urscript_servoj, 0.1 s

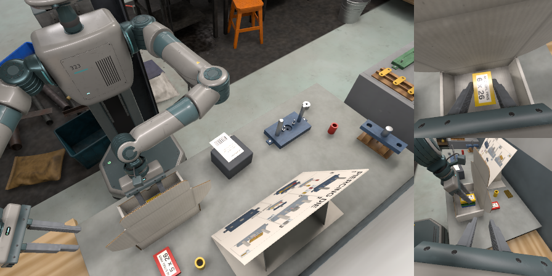R joints 68 44 -33 91 -87 93 -27, 692 -250 212, 25 62 -74, 93 -37 0, 36. L joints 92 13 -91 97 -113 86 85, 677 -26 70, 42 0 -91, 0 -100 0, 56. Torso joints 644. Base. Camera 1036 -3 905, -51 25 -82, 51 86 -5
servoj([1.1805, 0.7639, -0.5771, 1.5874, -1.5128, 1.6245, -0.4769]) # right
rq_move(184) # right
servoj([1.6033, 0.2327, -1.5936, 1.6986, -1.9804, 1.5088, 1.4871]) # left
rq_move(144) # left
set_torso([0.644])
set_base([0.000, 0.000, 0.0000])

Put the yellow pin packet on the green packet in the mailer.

servoj([1.1801, 0.7645, -0.5766, 1.5890, -1.5123, 1.6243, -0.4761]) # right
servoj([1.5813, 0.2308, -1.6059, 1.6975, -2.0049, 1.4984, 1.5000]) # left
rq_move(162) # left
set_base([0.000, 0.000, -0.0004])
